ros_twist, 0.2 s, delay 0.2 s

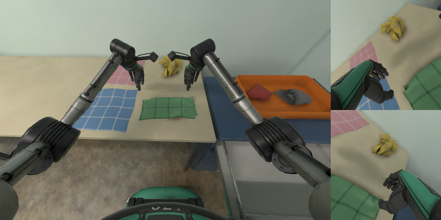R 611 -115 870, -18 1 -98, 98 -3 -18, 39, tips 15 20 124, 21 74 125, 4 75 125, -13 75 122, -27 76 109. L 611 124 871, -18 2 -98, -98 3 18, 41, tips 15 -19 125, 21 -74 125, 4 -74 125, -12 -75 122, -28 -77 109. Base. Head 0 45. Camera 136 -6 1283, 61 1 -79, 0 -100 -1

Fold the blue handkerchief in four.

right_twist: {linear: {x: 0.000, y: 0.000, z: 0.000}, angular: {x: 0.00, y: 0.00, z: 0.00}}
right_gripper: {position: 0.040}
right_thumb: {thumb_x: 0.000, thumb_y: 0.000, thumb_z: 0.000}
right_index: {index_x: 0.000, index_y: 0.000, index_z: 0.000}
right_middle: {middle_x: 0.000, middle_y: 0.000, middle_z: 0.000}
right_ring: {ring_x: 0.000, ring_y: 0.000, ring_z: 0.000}
right_little: {little_x: 0.000, little_y: 0.000, little_z: 0.000}
left_twist: {linear: {x: 0.000, y: 0.000, z: 0.000}, angular: {x: 0.00, y: 0.00, z: 0.00}}
left_gripper: {position: 0.041}
left_thumb: {thumb_x: 0.000, thumb_y: 0.000, thumb_z: 0.000}
left_index: {index_x: 0.000, index_y: 0.000, index_z: 0.000}
left_middle: {middle_x: 0.000, middle_y: 0.000, middle_z: 0.000}
left_ring: {ring_x: 0.000, ring_y: 0.000, ring_z: 0.000}
left_little: {little_x: 0.000, little_y: 0.000, little_z: 0.000}
cmd_vel: {linear: {x: 0.007, y: 0.220}, angular: {z: -0.01}}
head: {pan: 0.00, tilt: 0.00}
